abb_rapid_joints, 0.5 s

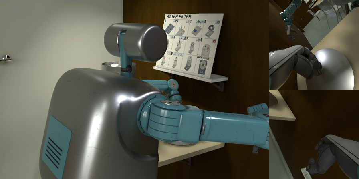R joints 96 30 -90 77 -117 52 -146, 685 -128 72, 0 0 -100, 93 36 0, 20, tips 16 23 106, 17 72 108, 6 43 74. L joints 91 37 -78 45 117 -82 -89, 625 288 56, 1 0 -100, 3 100 0, 26, tips 16 -26 124, 23 -67 125, 7 -67 124. Torso joints 168. Base. Camera -396 -864 618, 53 82 -23, 84 -54 1
T_ROB_R: MoveAbsJ [95.9,29.6,-89.7,76.9,-116.9,51.9,-145.9], vmax, fine, tool0;
T_ROB_R: g_MoveTo 19.8;
T_ROB_R: Set_thumb [16.4,22.7,106.3];
T_ROB_R: Set_index [16.6,71.7,107.8];
T_ROB_R: Set_middle [6.3,43.4,73.8];
T_ROB_L: MoveAbsJ [90.7,36.9,-78.0,44.8,116.8,-81.7,-89.4], vmax, fine, tool0;
T_ROB_L: g_MoveTo 26.1;
T_ROB_L: Set_thumb [16.2,-25.7,123.8];
T_ROB_L: Set_index [23.2,-66.9,124.7];
T_ROB_L: Set_middle [6.8,-66.7,124.4];
Set_torso [167.9];
Set_base [0.0,0.0,0.0];

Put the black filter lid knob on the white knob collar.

T_ROB_R: MoveAbsJ [96.0,29.6,-89.7,76.9,-116.9,51.9,-145.9], vmax, fine, tool0;
T_ROB_R: g_MoveTo 20.0;
T_ROB_R: Set_thumb [16.3,22.7,106.3];
T_ROB_R: Set_index [16.9,71.7,107.7];
T_ROB_R: Set_middle [6.3,43.7,73.4];
T_ROB_L: MoveAbsJ [90.5,36.8,-78.2,45.0,116.7,-81.5,-89.4], vmax, fine, tool0;
T_ROB_L: g_MoveTo 29.4;
T_ROB_L: Set_thumb [16.6,-23.6,124.0];
T_ROB_L: Set_index [23.5,-68.3,125.1];
T_ROB_L: Set_middle [6.8,-67.9,124.6];
